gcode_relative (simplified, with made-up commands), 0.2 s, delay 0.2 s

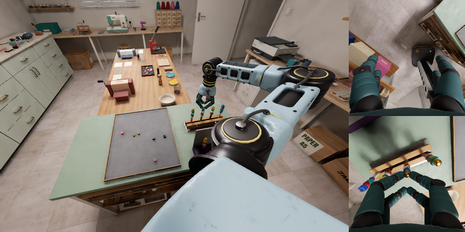R 275 -601 158, 2 -3 -100, 89 45 0, 7, tips 18 -11 130, 19 12 130, -19 6 128, -19 -6 128. L 402 318 359, 0 0 -100, 0 -100 0, 112, tips 19 66 131, 19 -66 131, -19 -66 131, -19 66 131. Base. Head -54 46. Camera 99 -67 619, 40 -57 -72, -81 -58 0

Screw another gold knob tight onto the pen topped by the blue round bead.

T1 G91 G1 X-1.4 Y-0.1 Z-0.4 A0.0 B0.0 C-3.0 S0.0
